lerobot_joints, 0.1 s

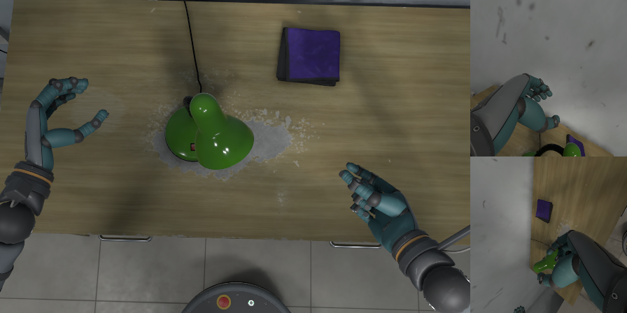R joints 46 63 -7 133 -102 82 -15, 443 -167 395, 63 77 -4, 38 -36 -86, 27, tips 15 17 124, 15 74 125, 6 44 74, -10 41 66, -21 38 60. L joints 55 78 -39 111 -121 31 -79, 548 255 404, 59 -74 -31, -80 -58 -15, 43, tips 15 -18 124, 21 -76 125, 4 -77 125, -12 -79 122, -27 -81 109. Torso joints 692. Camera 304 15 1177, 20 0 -98, 3 -100 0
{"right_j1.pos": 45.5, "right_j2.pos": 63.0, "right_j3.pos": -6.8, "right_j4.pos": 132.6, "right_j5.pos": -101.7, "right_j6.pos": 81.9, "right_j7.pos": -14.8, "right_grip.pos": 28, "right_thumb_x.pos": 14.8, "right_thumb_y.pos": 16.8, "right_thumb_z.pos": 124.3, "right_index_x.pos": 15.3, "right_index_y.pos": 74.4, "right_index_z.pos": 125.1, "right_middle_x.pos": 6.1, "right_middle_y.pos": 43.7, "right_middle_z.pos": 74.5, "right_ring_x.pos": -10.0, "right_ring_y.pos": 40.7, "right_ring_z.pos": 66.0, "right_little_x.pos": -21.3, "right_little_y.pos": 38.5, "right_little_z.pos": 59.6, "left_j1.pos": 55.0, "left_j2.pos": 78.4, "left_j3.pos": -38.8, "left_j4.pos": 111.2, "left_j5.pos": -121.0, "left_j6.pos": 30.8, "left_j7.pos": -78.8, "left_grip.pos": 45, "left_thumb_x.pos": 15.2, "left_thumb_y.pos": -18.1, "left_thumb_z.pos": 124.1, "left_index_x.pos": 20.9, "left_index_y.pos": -75.6, "left_index_z.pos": 125.3, "left_middle_x.pos": 4.1, "left_middle_y.pos": -77.3, "left_middle_z.pos": 125.0, "left_ring_x.pos": -12.4, "left_ring_y.pos": -79.1, "left_ring_z.pos": 121.6, "left_little_x.pos": -27.4, "left_little_y.pos": -80.8, "left_little_z.pos": 109.1, "t1.pos": 691.5}

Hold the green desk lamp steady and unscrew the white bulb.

{"right_j1.pos": 40.4, "right_j2.pos": 59.0, "right_j3.pos": -7.0, "right_j4.pos": 133.2, "right_j5.pos": -103.3, "right_j6.pos": 79.1, "right_j7.pos": -9.0, "right_grip.pos": 28, "right_thumb_x.pos": 15.2, "right_thumb_y.pos": 17.9, "right_thumb_z.pos": 124.1, "right_index_x.pos": 15.5, "right_index_y.pos": 76.2, "right_index_z.pos": 124.9, "right_middle_x.pos": 6.0, "right_middle_y.pos": 43.7, "right_middle_z.pos": 74.7, "right_ring_x.pos": -10.1, "right_ring_y.pos": 40.9, "right_ring_z.pos": 66.0, "right_little_x.pos": -21.1, "right_little_y.pos": 38.3, "right_little_z.pos": 59.6, "left_j1.pos": 51.7, "left_j2.pos": 75.7, "left_j3.pos": -41.6, "left_j4.pos": 108.4, "left_j5.pos": -121.5, "left_j6.pos": 24.8, "left_j7.pos": -83.9, "left_grip.pos": 50, "left_thumb_x.pos": 15.3, "left_thumb_y.pos": -14.6, "left_thumb_z.pos": 124.4, "left_index_x.pos": 20.9, "left_index_y.pos": -77.9, "left_index_z.pos": 125.5, "left_middle_x.pos": 4.1, "left_middle_y.pos": -77.5, "left_middle_z.pos": 124.9, "left_ring_x.pos": -12.5, "left_ring_y.pos": -78.8, "left_ring_z.pos": 121.6, "left_little_x.pos": -27.6, "left_little_y.pos": -81.3, "left_little_z.pos": 109.2, "t1.pos": 689.4}
